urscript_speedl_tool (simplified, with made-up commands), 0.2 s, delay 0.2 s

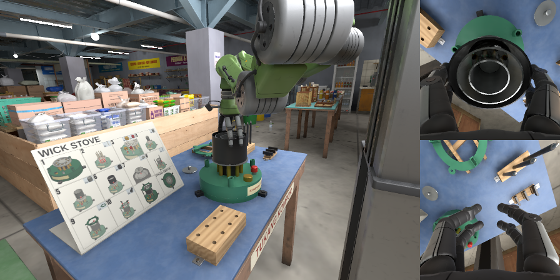R 158 172 1051, 1 100 0, 92 -1 40, 27, tips 18 -22 146, 18 21 146, -18 21 146, -18 -21 146. L 68 217 771, 0 100 1, -20 -1 98, 126, tips 19 75 145, 18 -77 145, -18 -76 145, -18 76 146. Base. Camera 1186, -1 28 96, 100 4 0

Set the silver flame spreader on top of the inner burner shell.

right: speedl(in_tool([-0.012, -0.140, 0.091, 0.00, 0.01, 0.05]), a=5)
right: rq_move(198)
right: set_thumb([0.000, 0.000, 0.000])
right: set_index([0.000, 0.000, 0.000])
right: set_middle([0.000, 0.000, 0.000])
right: set_ring([0.000, 0.000, 0.000])
left: speedl(in_tool([0.028, -0.001, -0.136, 0.00, 0.00, 0.00]), a=5)
left: rq_move(0)
left: set_thumb([-0.005, -0.005, 0.002])
left: set_index([0.000, 0.009, 0.004])
left: set_middle([0.000, 0.010, 0.004])
left: set_ring([0.000, -0.009, 0.004])
set_base([0.000, 0.000, 0.00])
